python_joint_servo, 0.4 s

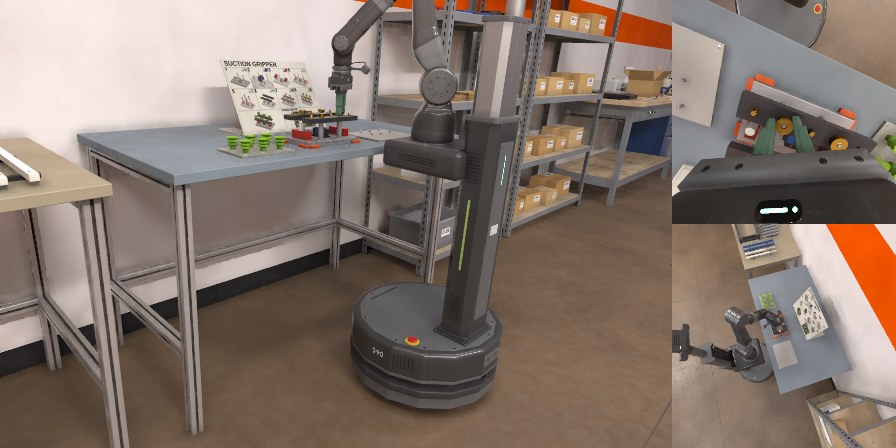R joints -40 22 115 0 42 14, 350 156 964, 0 0 -100, -44 90 0, 23. Torso joints 490. Base. Camera -880 1415 1153, 66 -68 -33, -70 -71 5
arm.servo_j([-0.691, 0.389, 2.013, -0.003, 0.741, 0.237])
arm.gripper.move(0.023)
torso.move(0.490)
base.move(0.000, 0.000, 0.000)

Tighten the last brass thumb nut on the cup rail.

arm.servo_j([-0.690, 0.390, 2.012, 0.000, 0.742, 1.131])
arm.gripper.move(0.000)
